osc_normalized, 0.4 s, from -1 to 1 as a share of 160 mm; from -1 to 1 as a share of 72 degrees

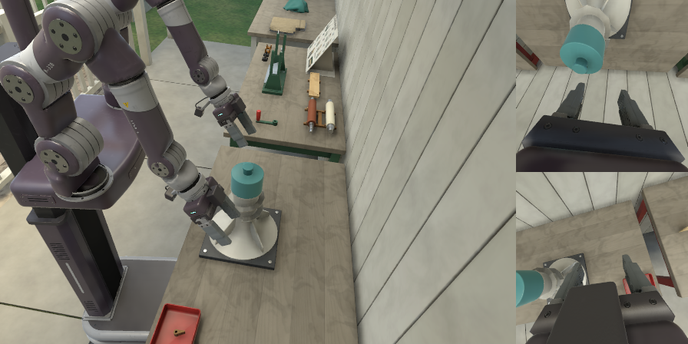R 410 -268 358, 59 -14 -79, -23 -97 0, 73. L 447 45 397, 56 -21 -80, 35 94 0, 62. Base. Camera 424 -764 988, 6 74 -67, 100 -1 8

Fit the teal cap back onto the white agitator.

[-0.002, 0.006, 0.003, 0.000, 0.000, 0.000, -0.55, -0.126, 0.612, 0.008, -0.003, -0.013, 0.187, -0.31, 0.000, 0.000, 0.000]
